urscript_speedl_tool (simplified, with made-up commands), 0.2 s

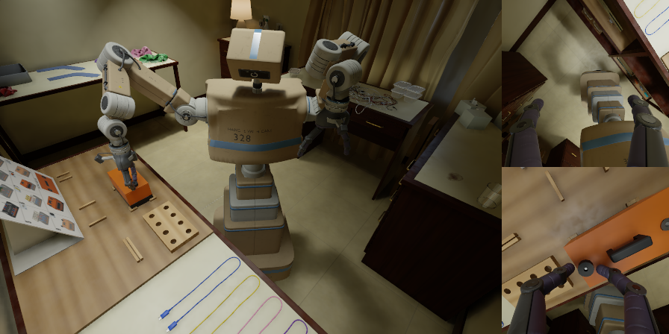R -424 637 668, 0 100 -1, -23 1 97, 33, tips 0 -25 146, 0 24 146. L 237 443 616, 0 100 0, -100 0 -9, 126, tips 0 75 146, 0 -74 147. Base. Camera 1556, 1 64 77, 100 -2 0

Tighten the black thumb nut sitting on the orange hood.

right: speedl(in_tool([-0.001, -0.001, 0.000, 0.00, 0.00, -0.01]), a=5)
right: rq_move(189)
right: set_thumb([0.000, 0.000, 0.000])
right: set_index([0.000, 0.000, 0.000])
left: speedl(in_tool([0.000, 0.000, 0.000, 0.00, 0.00, 0.00]), a=5)
left: rq_move(0)
left: set_thumb([0.000, 0.000, 0.000])
left: set_index([0.000, 0.000, 0.000])
set_base([0.000, 0.000, 0.00])
